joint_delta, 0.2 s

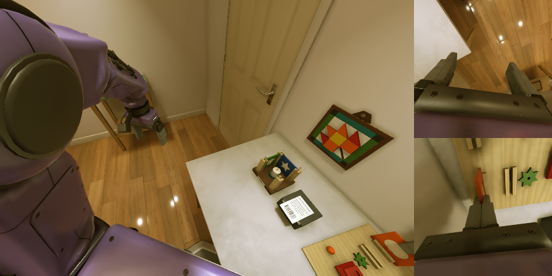R joints 149 52 -29 85 -17 -50 -51, 375 -629 104, 0 0 -100, -52 85 0, 5. L joints 170 -19 -24 121 44 -70 -16, 401 330 329, 0 0 -100, 0 100 0, 94. Torso joints 799. Base. Camera 126 23 714, 64 20 -74, 30 -95 0

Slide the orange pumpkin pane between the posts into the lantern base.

R500500500500500500500495 B500500500
